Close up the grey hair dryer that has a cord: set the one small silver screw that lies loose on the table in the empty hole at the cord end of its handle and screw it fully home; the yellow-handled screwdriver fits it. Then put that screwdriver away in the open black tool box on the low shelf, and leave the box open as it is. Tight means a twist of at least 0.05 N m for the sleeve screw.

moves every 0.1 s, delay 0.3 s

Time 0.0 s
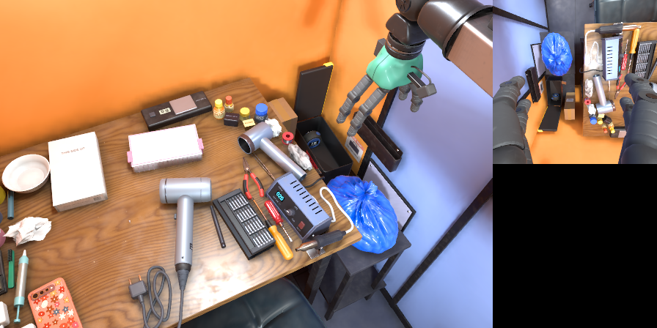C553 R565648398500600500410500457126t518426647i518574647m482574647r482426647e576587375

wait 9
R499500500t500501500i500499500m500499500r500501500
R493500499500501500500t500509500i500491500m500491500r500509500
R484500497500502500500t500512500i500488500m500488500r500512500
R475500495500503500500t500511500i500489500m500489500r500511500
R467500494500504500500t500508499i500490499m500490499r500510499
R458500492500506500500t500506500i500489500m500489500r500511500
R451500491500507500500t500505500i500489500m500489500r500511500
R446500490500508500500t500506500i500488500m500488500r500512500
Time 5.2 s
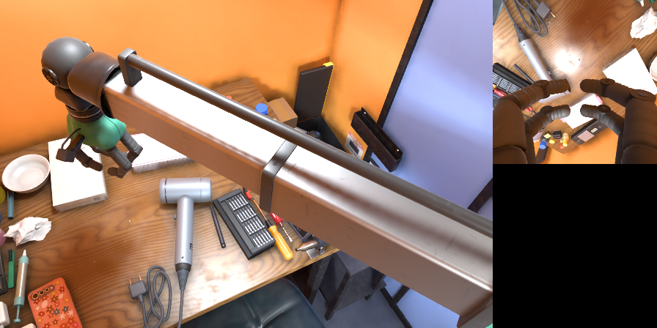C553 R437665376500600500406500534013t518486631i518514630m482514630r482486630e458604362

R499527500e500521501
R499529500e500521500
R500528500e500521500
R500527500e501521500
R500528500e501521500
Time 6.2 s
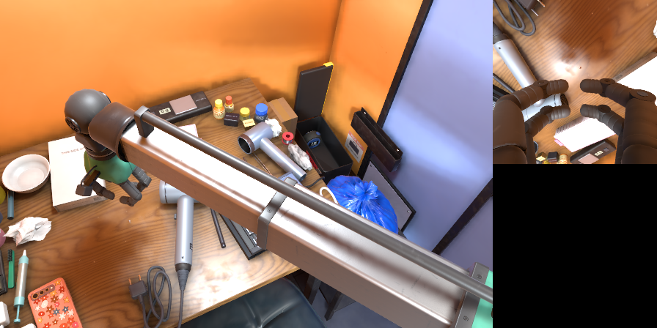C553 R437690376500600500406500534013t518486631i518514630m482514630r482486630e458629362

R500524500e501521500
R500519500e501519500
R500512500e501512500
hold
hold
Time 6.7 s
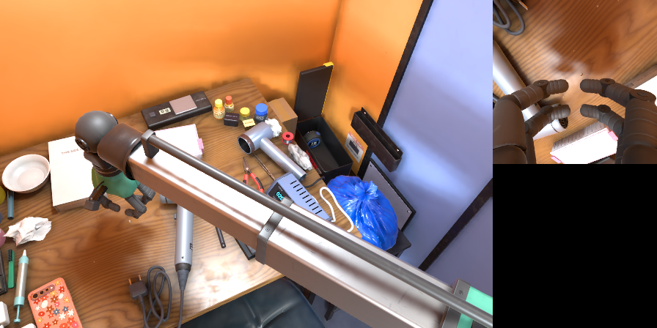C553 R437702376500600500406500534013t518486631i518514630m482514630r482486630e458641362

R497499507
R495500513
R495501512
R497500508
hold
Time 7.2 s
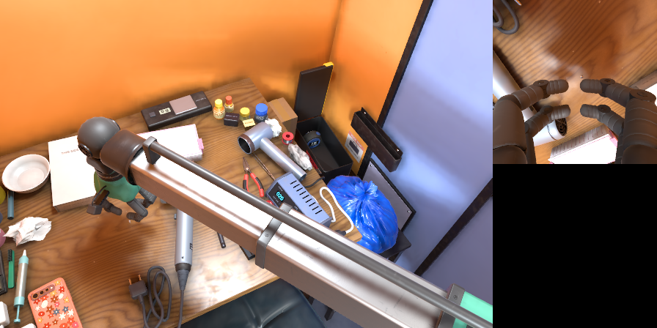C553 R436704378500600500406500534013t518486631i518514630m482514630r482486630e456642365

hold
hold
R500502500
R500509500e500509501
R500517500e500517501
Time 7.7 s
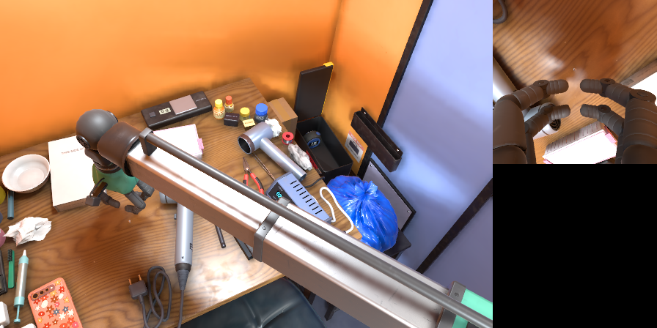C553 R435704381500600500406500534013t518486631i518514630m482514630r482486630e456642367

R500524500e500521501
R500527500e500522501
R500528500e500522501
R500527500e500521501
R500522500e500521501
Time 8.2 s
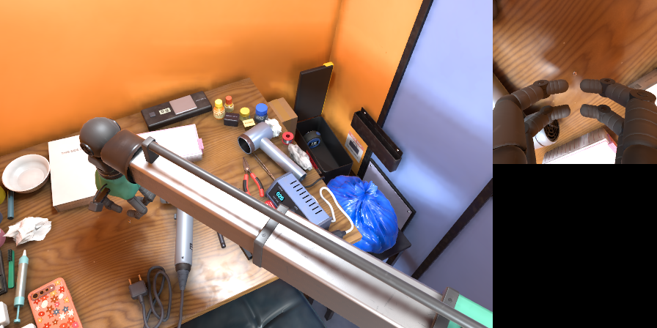C553 R435712381500600500406500534013t518486631i518514630m482514630r482486630e456651367

R500514500e500514501
hold
Rr500499501
hold
Ri500500501
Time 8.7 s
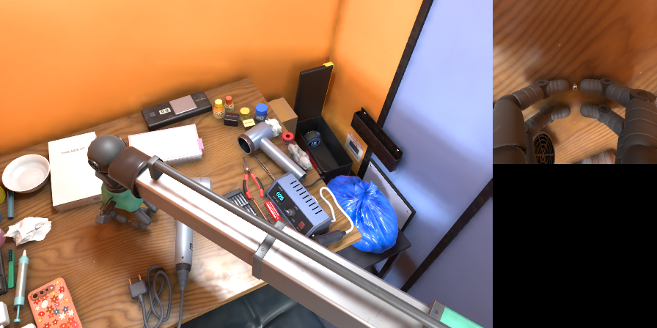C553 R435721381500600500406500534012t518486630i518514630m482514630r482487630e456660367

Rm500500501
R499498500i500501502r500498502
R499495500t500499502m500501502e500494500
R500493500m500500501r500499501e500493500
Rt500500499i500500499
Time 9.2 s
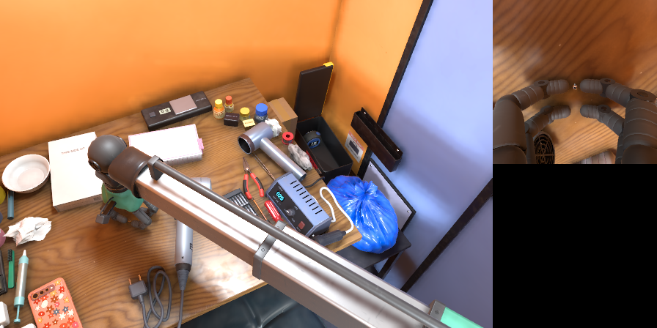C553 R435721381500600500406500534012t518486630i518514630m482514630r482486630e456659367

Rt500500499m500500499r500501499
hold
hold
hold
Rt500505500i500495500m500495500r500505500
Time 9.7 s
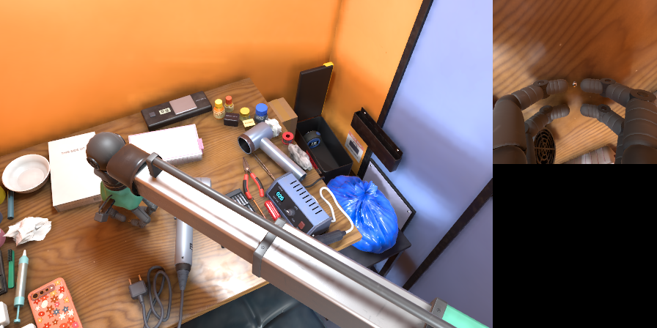C553 R435719381500600500406500534013t518485631i518515630m482514631r482486631e456658367

hold
Rm500495500r500505500
Rt500504500i500495500m500495500r500505500
Ri500495500m500495500r500505500
Rt500504500i500495500m500495500r500505500
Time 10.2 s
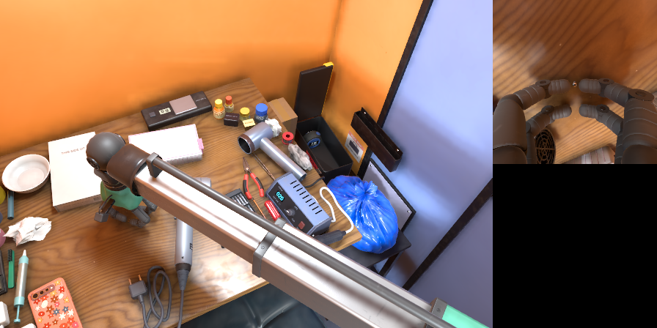C553 R435719381500600500406500534005t518490631i518511630m482511631r482489631e456658367

Rt500500499i500499499m500499499r500501499
Rt500501498i500497497m500498497r500503497
hold
Rt500503499i500496498m500496498r500504498
hold
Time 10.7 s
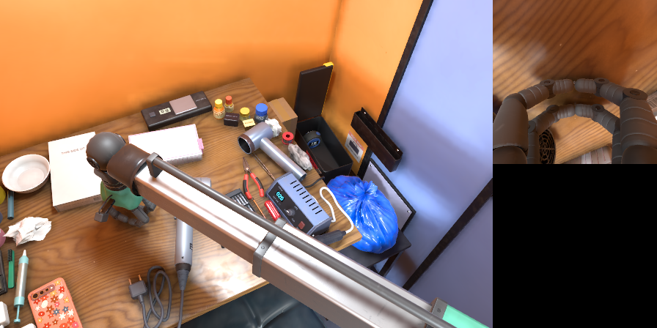C553 R435719381500600500406500534000t518492631i518508631m482507631r482493631e456658367

R500498500t500503499
R500491500e500491501
R500483500e500483501
R500476500e500479501
R500473500e500478501
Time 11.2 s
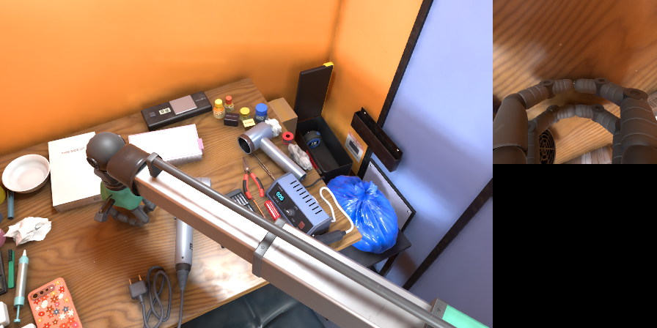C553 R435718381500600500406500534000t518492631i518508631m482506630r482494630e456656367

R500472500e500479501
R500473500e500479501
R500478500e500479501
R500487500e500487501
hold
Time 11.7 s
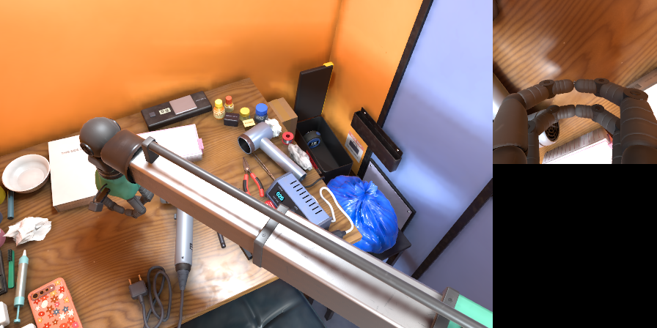C553 R435706381500600500406500534000t518492631i518508631m482506630r482494630e456644367

hold
hold
hold
R503500497500502500500
R508500494500505500500
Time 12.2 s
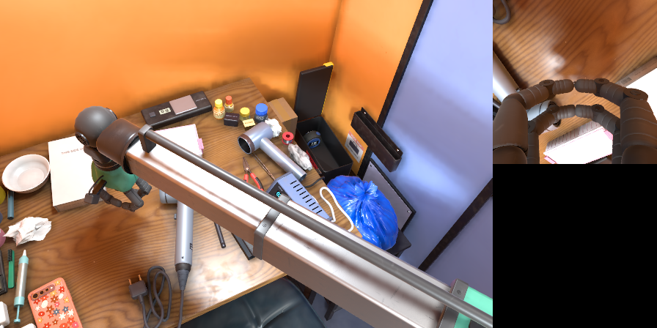C553 R435702381500600500406500534000t518492631i518508631m482506630r482494630e456640367

R512500491500509500500
R516500488500512500500
R520500484500515500500
R523500482500518500500
R525500481500519500500
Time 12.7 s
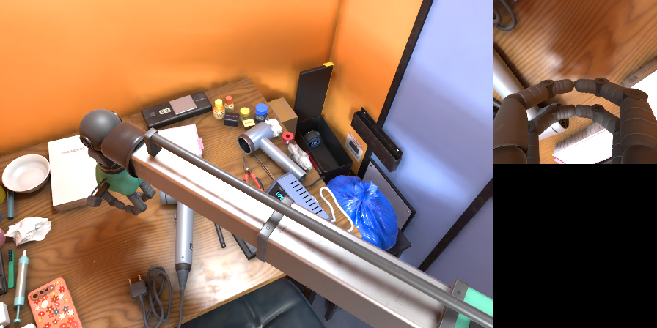C553 R439702378500600500410500544000t518492631i518508631m482506630r482494630e461640363

R525500481500518500500
R525500481500518500500
R524500481500519500500
R524500480500519500500
R525500481499518500500
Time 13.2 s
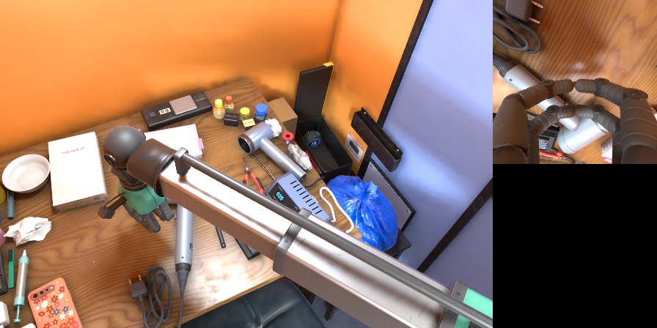C553 R452702367500600500430500571000t518492631i518508631m482506630r482494630e474640352

R524500482499517500500
R521500483500516500500
R517500485500513500500
R514500489500510500500
R510500493500508500500
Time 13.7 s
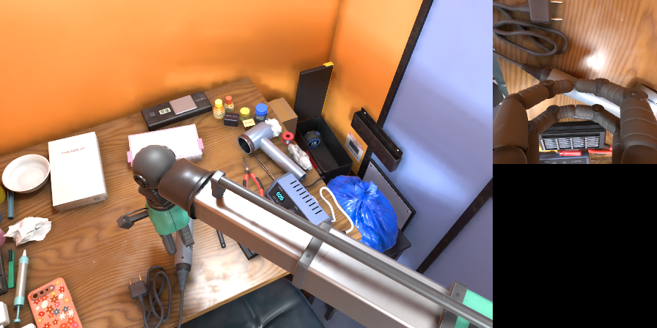C553 R466702356500600500462500592000t518492631i518508631m482506630r482494630e488640342

R506500495500505500500
R503500498
hold
hold
hold
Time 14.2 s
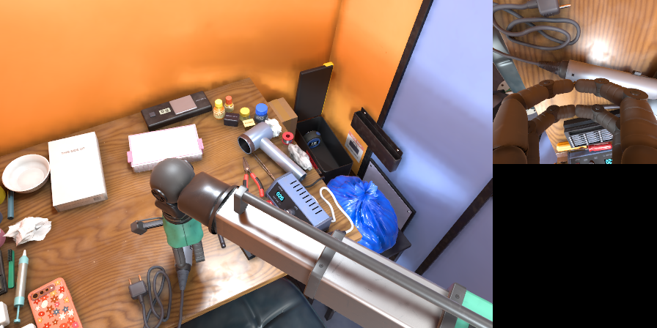C553 R471702352500600500474500596000t518492631i518508631m482506630r482494630e493640338

R500500499
hold
R500500499
hold
hold
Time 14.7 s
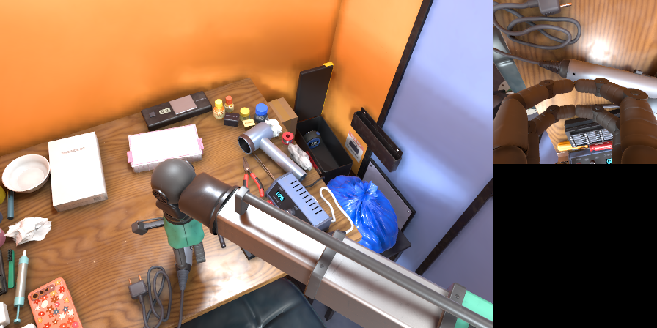C553 R471702351500600500473500596000t518492631i518508631m482506630r482494630e493640338

hold
R500505500e499505500
R500513500e499513500
R500519500e499518500
R500518500e499518500
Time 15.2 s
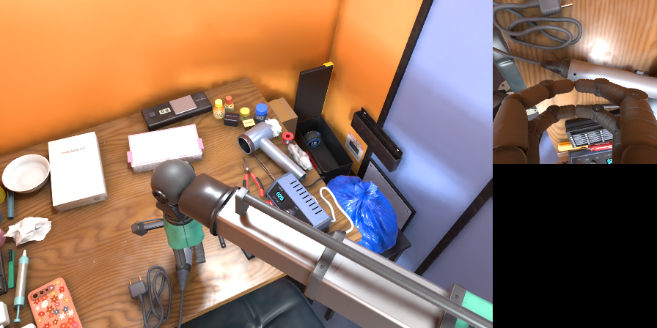C553 R471702351500600500473500596000t518492631i518508631m482506630r482494630e493641338

R500512500e499512500
hold
hold
hold
hold
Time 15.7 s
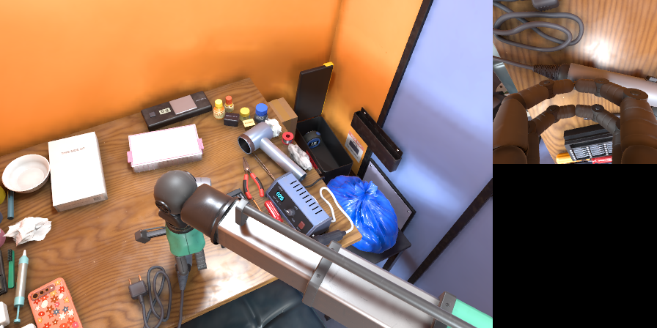C553 R471710351500600500473500596000t518492631i518508631m482506630r482494630e493648338

Rt500501499i500497499m500498499r500502499
Rt500500499i500499500m500499500r500501500
Rt500499500i500501500m500501500r500499500
Rt500497500i500503500m500503500r500497500
Rt500496501i500505500m500504500r500496500
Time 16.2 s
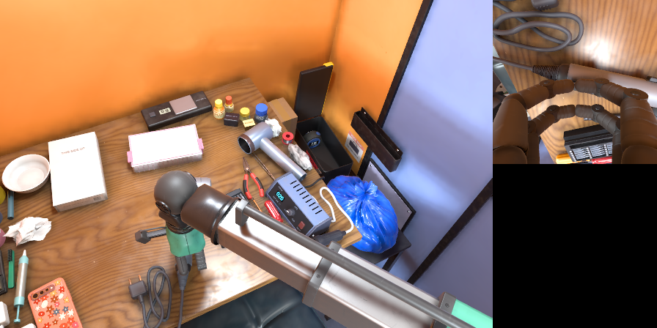C553 R471710351500600500473500596000t518492631i518508631m482507630r482494630e493648338

Rt500494500i500507500m500507500r500493500
Ri500505500r500494500
hold
hold
Rr500499500
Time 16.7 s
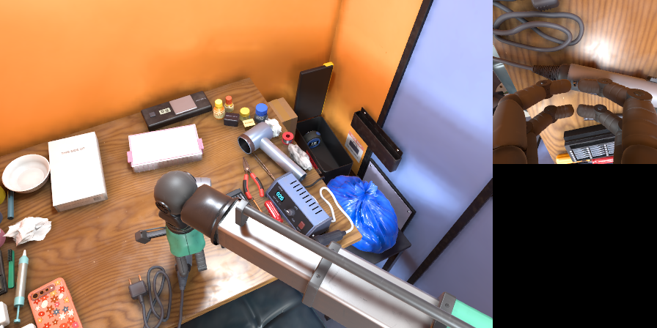C553 R471710351500600500473500596011t518487631i518513631m482512630r482488631e493648338

hold
hold
hold
R500496500e499496501
R500489500e499489501
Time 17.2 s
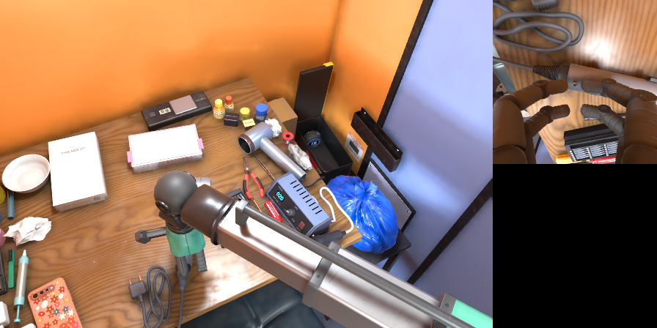C553 R471710351500600500473500596014t518485630i518515631m482515630r482485631e493648338

R500481500e499482500
R500477500e499479500
R500478500e499478500
R500484500e499484500
hold
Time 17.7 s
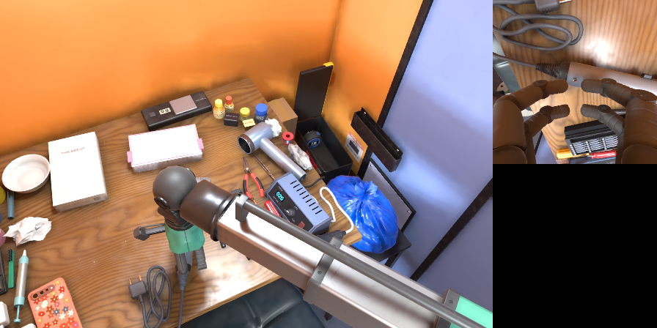C553 R471704351500600500473500596014t518485630i518515631m482515630r482485631e493641338

hold
hold
hold
hold
Rt500498502i500502502m500503502r500497502
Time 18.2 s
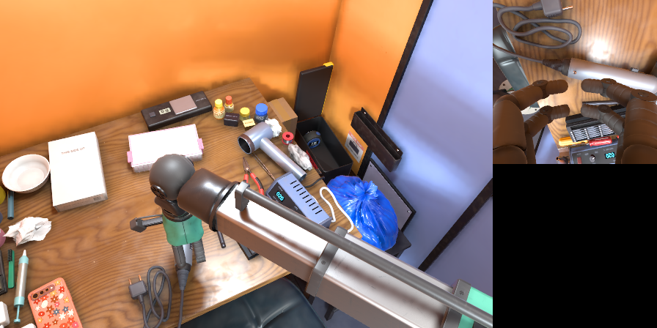C553 R471699351500600500473500596014t518485630i518515631m482515630r482485631e493637338

Rt500486511i500514511m500515511r500485511
Rt500469517i500536518m500536518r500464518
Rt500454514i500548514m500548514r500452514
Rt500460506i500544505m500544505r500456505
Rt500475500i500527498m500528498r500472498
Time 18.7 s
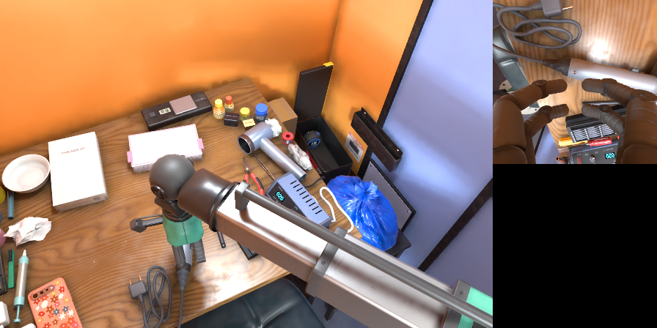C553 R471699351500600500473500596030t518477638i518523638m482523637r482477638e493637338

Rt500486498
Rm500504499r500496499
hold
R501500500500501500500t500503500i500497500m500496500r500503500
R506500500500505500500t500513500i500489500m500488500r500512500
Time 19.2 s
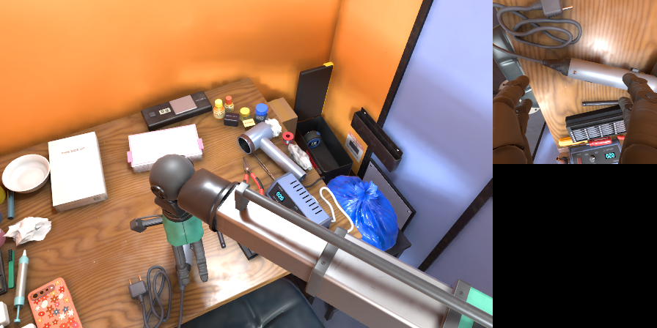C553 R471699351500600500473500596126t518429647i518573647m482573647r482427647e493637338

R512500500500509500500i500488500m500488500
R521500500500514500500t500510499i500489499m500489499r500511499
R528500501500520500500t500506500i500490500m500489500r500511500
R536500501500526500500t500505500i500489500m500488500r500511500
R542500501500531500500t500505500i500488500m500488500r500512500
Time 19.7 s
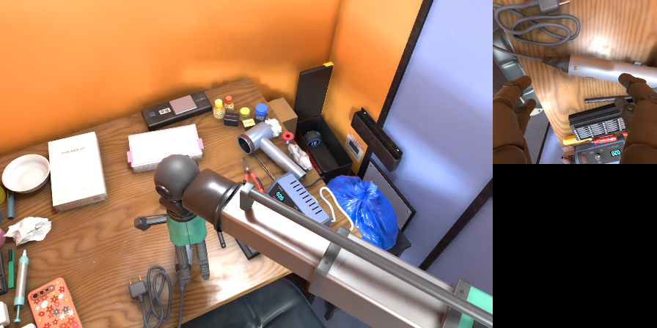C553 R475699351500600500483500599108t518438647i518562647m482562647r482437647e498637337

R547500501500534500500t500506500i500489500m500488500r500511500
R549500501500536499500t500507500i500489500m500488500r500512500
R548500500500536499500t500508500i500488500m500488500r500512500
R545500501500534500500t500509500i500488500m500488500r500512500
R539500501500530500500t500509500i500488500m500488500r500512500
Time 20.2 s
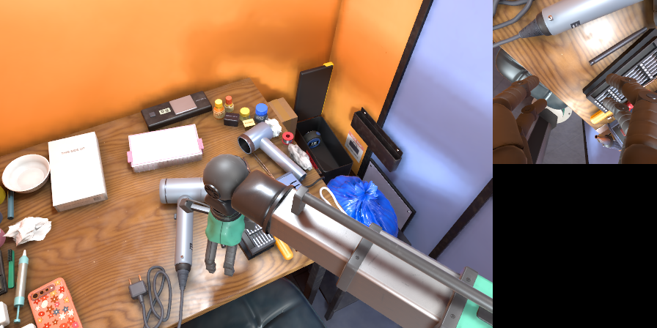C553 R501699351500600500546500589080t518448647i518545647m482543647r482455647e520637336

R531500500500525500500t500509500i500488500m500488500r500512500
R523500501500518499500t500511500i500488500m500490500r500512500
R517500501500513499500t500512500i500494500m500495500r500505500
R512500500500509500500t500512500i500495500m500496500r500504500
R508500500500506500500t500503499i500496499m500497499r500504499
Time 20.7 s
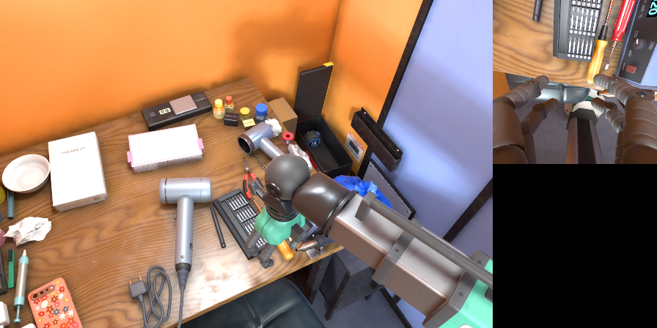C553 R519699351499600500583501556052t518461647i518529647m482528647r482471647e539637335

R504500500500503500500t500509497i500484495m500484495r500517495
Rt500503500i500498500m500499500r500501500
Rt500510498i500489497m500489497r500510497
Rt500499501i500508502m500507502r500492502
Rt500500501
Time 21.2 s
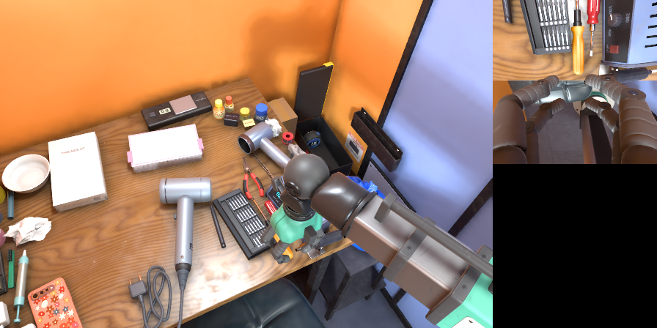C553 R524699351500600500589500545025t518475645i518516645m482516644r482484645e543637334

Rm500508502
hold
R503500502
R507500504
hold
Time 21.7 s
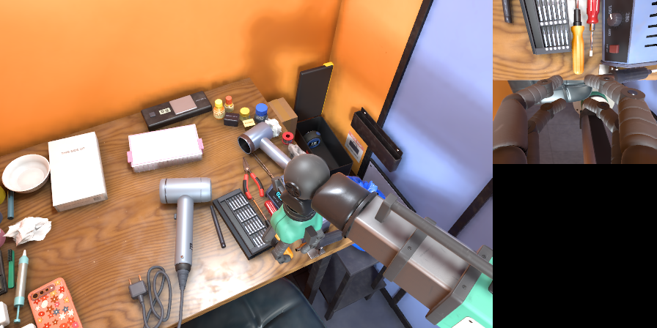C553 R524699351500600500589500545029t518477647i518522646m482521646r482478646e543637334

R502500501
hold
hold
hold
R500504500e499504500
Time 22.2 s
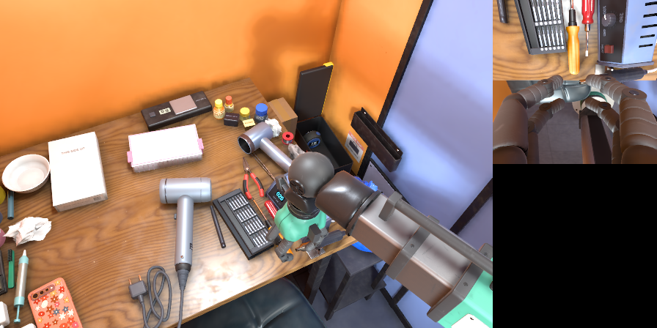C553 R526699352500600500589500545029t518477647i518522646m482522646r482477646e544637335

R500512500e499512500
R500520500e499519500
R500525500e499522500
R500528500e499522500
R500528500e499521500
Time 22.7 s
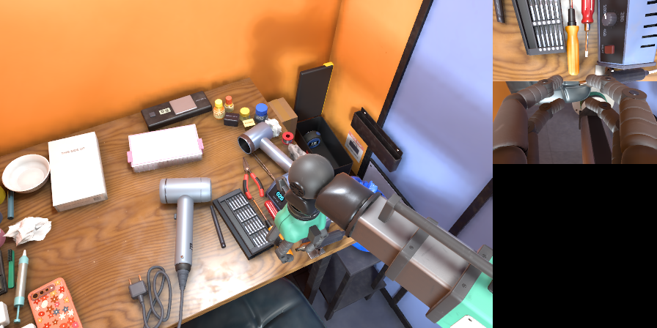C553 R526702352500600500589500545029t518477647i518522646m482522646r482477646e544642335

R500525500e499521500
R500519500e499519500
hold
hold
R500499500
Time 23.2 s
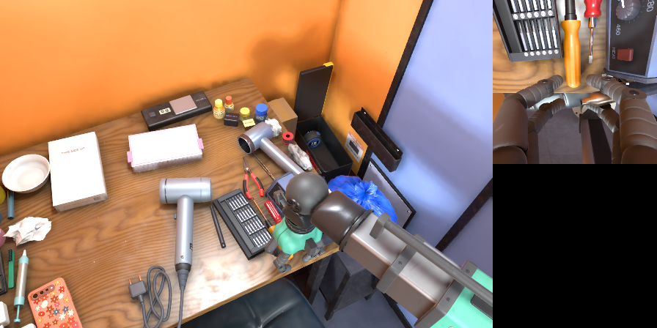C553 R526715352500600500589500545029t518477647i518522646m482522646r482477646e544654335

Rt500501500
Rt500505500i500496500m500496500r500504500
hold
Rt500505500i500496500m500496500r500504500
Rt500505500i500496500m500496500r500504500
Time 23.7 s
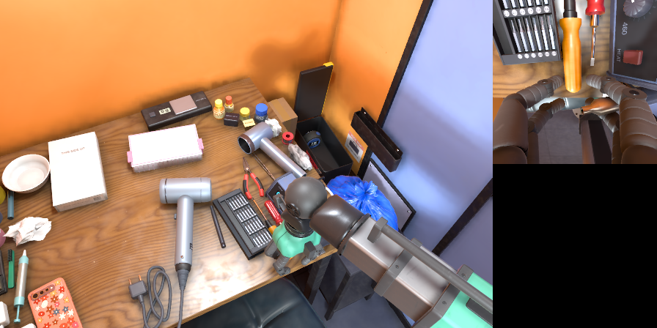C553 R526716352500600500589500545029t518478647i518522646m482522646r482477646e544654335

Rt500505500i500496500m500496500r500504500
Rt500500499i500501500m500496500r500504500
Rt500499499m500496500r500504500
Rm500496500r500504500
Ri500499500m500496500r500504500
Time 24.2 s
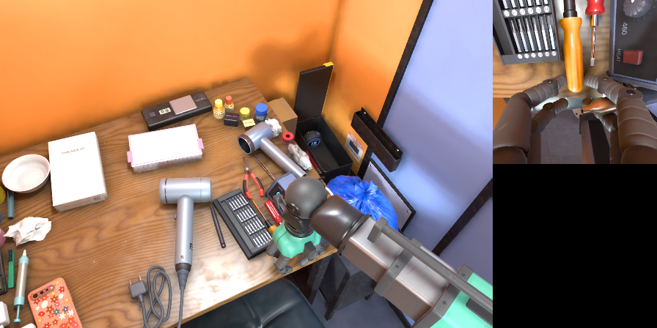C553 R526716352500600500589500545019t518484647i518519647m482516646r482484646e544654335

Rm500496500r500504500
Rm500496500r500504500
Rm500496500r500504500
Rm500496500r500504500
Rm500496500r500505500
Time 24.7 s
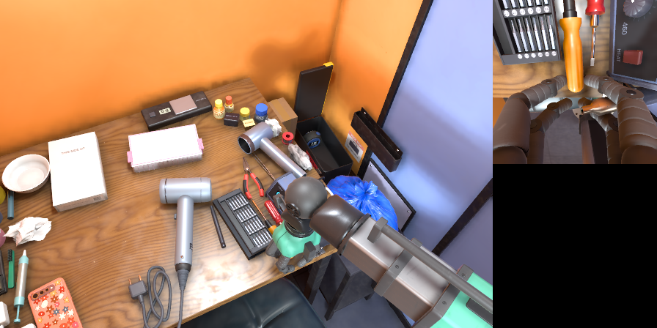C553 R526716352500600500589500545021t518482646i518520647m482510646r482489646e544654335

Rt500501500i500497499m500499499r500501499
Rt500502500i500496499m500498499r500502499
Ri500495499m500497499r500502499
Rt500503499i500496499m500497499
Rr500503499
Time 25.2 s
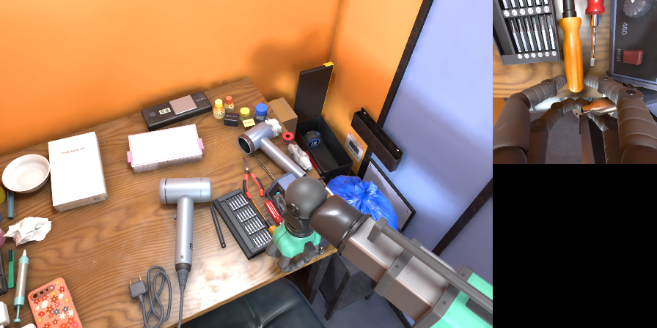C553 R526716353500600500589500545020t518482647i518519647m482507646r482493646e544654335

hold
hold
R500498500
R500491500e499491500
R500482500e499483500
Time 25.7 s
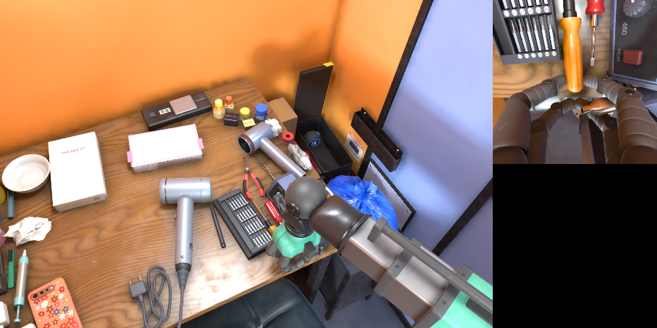C553 R526716353500600500589500545019t518483646i518518647m482506646r482493646e544654335

R500477500e499479500
R500478500e499478500
R500483500e499483500
R500492500
hold
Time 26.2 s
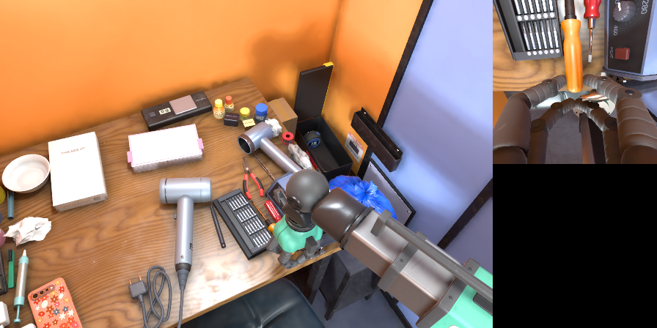C553 R526707353500600500589500545019t518483646i518518647m482506646r482493646e544645335

hold
hold
hold
R499499502503499501500
R499499503505499502500
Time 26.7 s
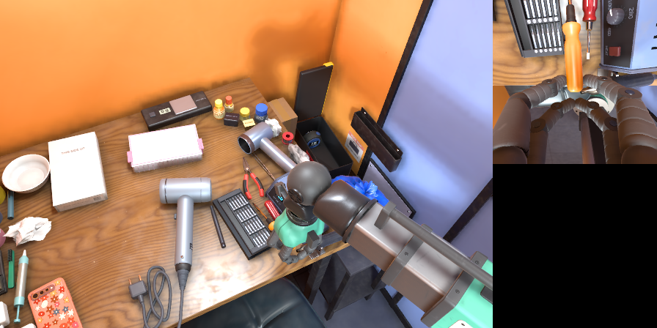C553 R526705352500600500589500545019t518483646i518518647m482506646r482493646e544643335

R498499503507500504500
R497498505510500506500
R497496506513500507500
R496493507515500508500
R496490508516500508500
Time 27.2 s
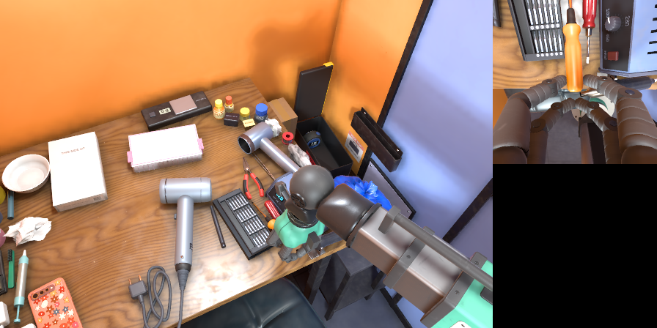C553 R525704354495600509589500546019t518483646i518518647m482506646r482493646e547643331

R496488508516500508500
R496486508516500508500
R496484507515500508500
R497485506513500507500
R498487505510500506500
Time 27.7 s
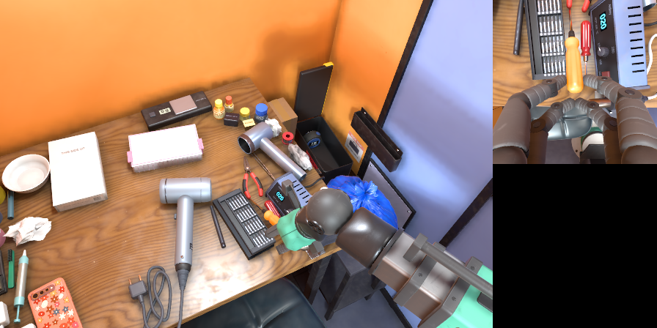C553 R523699359481591537589500546019t518483646i518518647m482506646r482493646e554643319

R498490504508500504500
R498493503506500503500
R499495502504500502500
R499495502503500502500
hold
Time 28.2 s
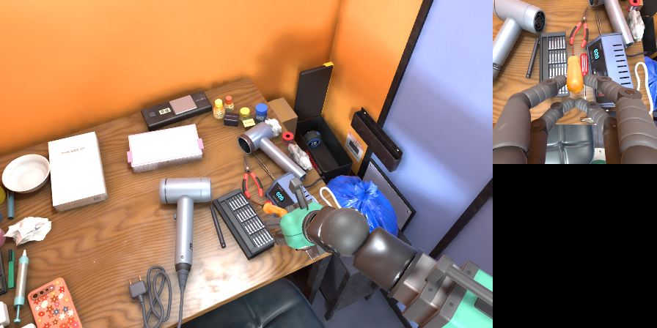C553 R521692363472579555589500546019t518483646i518518647m482506646r482493646e557643313

hold
hold
Rt500509497i500488496m500489495r500511495
Rt500518492i500476489m500477487r500523487
Rt500526487i500464480m500467477r500534477
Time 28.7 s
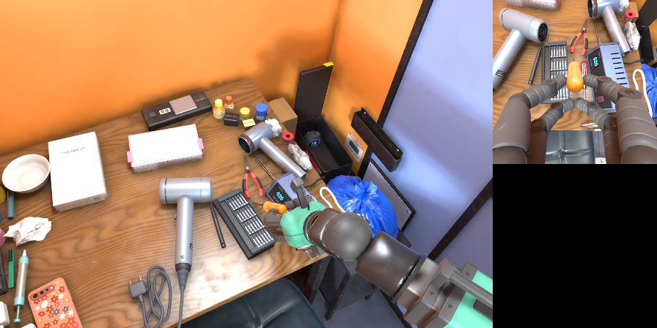C553 R521691364470576557589500546019t518483646i518518647m482506646r482493646e558644312

Rt500526486i500463479m500466476r500534476
hold
hold
R500498500
R500494500e500494500
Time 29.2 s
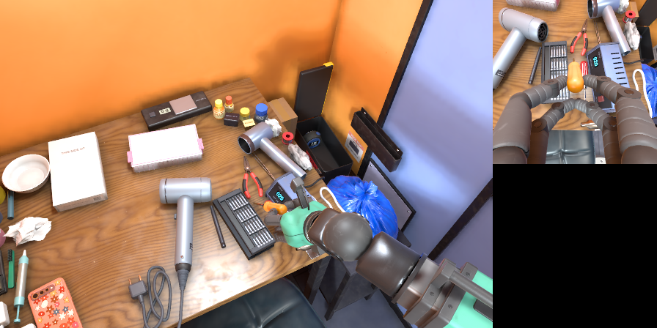C553 R521691364470576557589500546015t518485646i518517646m482505645r482495645e558644312

R500489500e500489500
R500483500e500484499
R500478500e500480499
R500474500e501478498
R500472500e502478496
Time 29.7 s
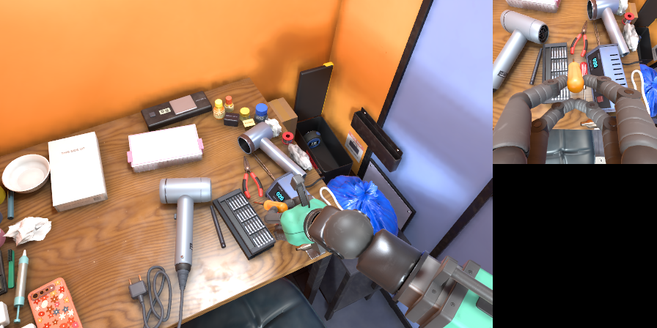C553 R521687364471577557589500546015t518485646i518517646m482505645r482495645e558639312

R500473500e501479497
R500475500e500479499
R500474500e500479499
R500475500e500479499
R500474500e500479499
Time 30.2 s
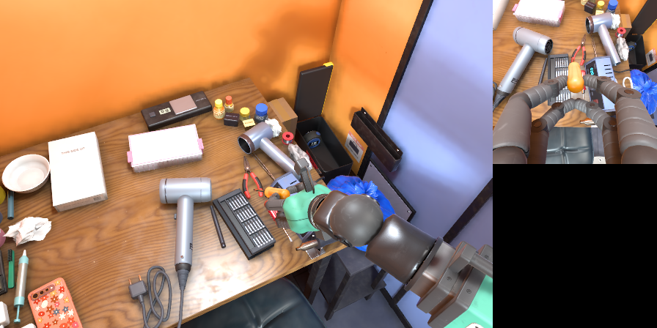C553 R521674364470575558589500546015t518485646i518517646m482505645r482495645e558626312

R500475500e500479499
R501474500e500479499
R500475500e500479499
R500475500e500479499
R500476500e500479499
